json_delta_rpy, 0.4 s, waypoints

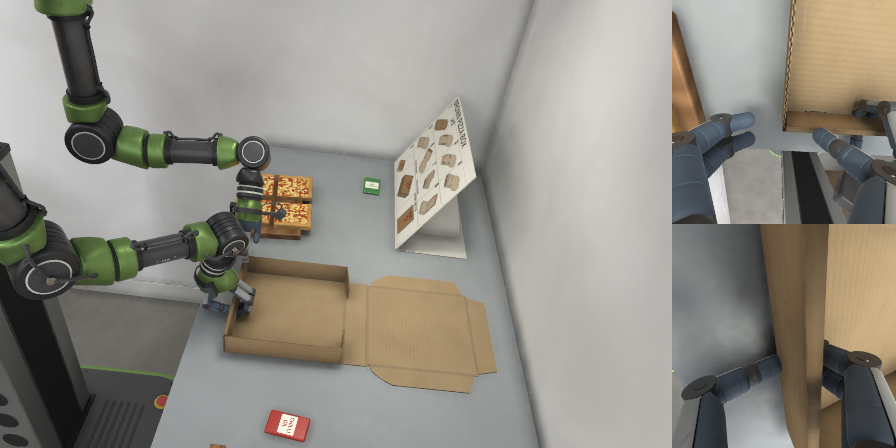R 410 40 821, 38 0 -93, 93 1 38, 3, tips 0 -9 126, 12 10 130, -12 11 130. L 413 173 895, 0 -4 -100, -1 -100 4, 59, tips 0 39 137, 12 -37 138, -12 -37 138. Base. Camera 599 -809 1828, 1 77 -64, 99 6 9

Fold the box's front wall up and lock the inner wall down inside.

{"right": {"position": {"x": 1.1, "y": -0.7, "z": -0.6}, "rotation": {"roll": 0.0, "pitch": -0.1, "yaw": 0.0}, "grip": 0.00, "thumb": {"thumb_x": 0.0, "thumb_y": 13.1, "thumb_z": -6.6}, "index": {"index_x": 0.0, "index_y": -15.3, "index_z": -11.1}, "middle": {"middle_x": 0.0, "middle_y": -15.1, "middle_z": -11.1}}, "left": {"position": {"x": -4.9, "y": -1.1, "z": -9.0}, "rotation": {"roll": -1.0, "pitch": 0.3, "yaw": 0.4}, "thumb": {"thumb_x": 0.0, "thumb_y": -0.3, "thumb_z": 0.0}, "index": {"index_x": 0.0, "index_y": 0.5, "index_z": -0.3}, "middle": {"middle_x": 0.0, "middle_y": -0.1, "middle_z": -0.1}}}
